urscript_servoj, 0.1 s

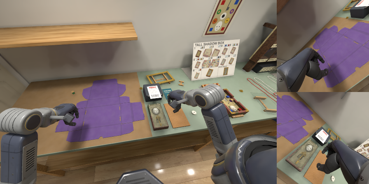R joints 71 36 -64 128 38 -98 12, 409 -245 144, 0 -1 -100, 99 14 0, 24, tips 15 19 124, 15 74 125, 7 43 74, -10 40 66, -21 39 59. L joints 67 32 -58 127 35 -100 8, 413 249 142, 0 0 -100, -99 15 0, 12, tips 16 -28 124, 15 -66 125, 7 -43 74, -10 -40 66, -22 -39 60. Torso joints 559. Base. Camera 111 -11 620, 67 -11 -73, -17 -99 0
servoj([1.2468, 0.6294, -1.1128, 2.2281, 0.6546, -1.7155, 0.2033]) # right
rq_move(191) # right
set_thumb([0.015, 0.019, 0.124]) # right
set_index([0.015, 0.074, 0.125]) # right
set_middle([0.007, 0.043, 0.074]) # right
set_ring([-0.010, 0.040, 0.066]) # right
set_little([-0.021, 0.039, 0.059]) # right
servoj([1.1698, 0.5653, -1.0074, 2.2084, 0.6142, -1.7539, 0.1313]) # left
rq_move(224) # left
set_thumb([0.016, -0.028, 0.124]) # left
set_index([0.015, -0.066, 0.125]) # left
set_middle([0.007, -0.043, 0.074]) # left
set_ring([-0.010, -0.040, 0.066]) # left
set_little([-0.022, -0.039, 0.060]) # left
set_torso([0.559])
set_base([0.000, 0.000, 0.0000])

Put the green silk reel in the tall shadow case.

servoj([1.2485, 0.6288, -1.1124, 2.2279, 0.6558, -1.7151, 0.2017]) # right
set_thumb([0.015, 0.020, 0.124]) # right
set_index([0.015, 0.073, 0.125]) # right
servoj([1.1687, 0.5657, -1.0080, 2.2094, 0.6131, -1.7545, 0.1327]) # left
set_thumb([0.016, -0.027, 0.124]) # left
set_little([-0.021, -0.039, 0.059]) # left
set_base([-0.001, 0.041, -0.0001])
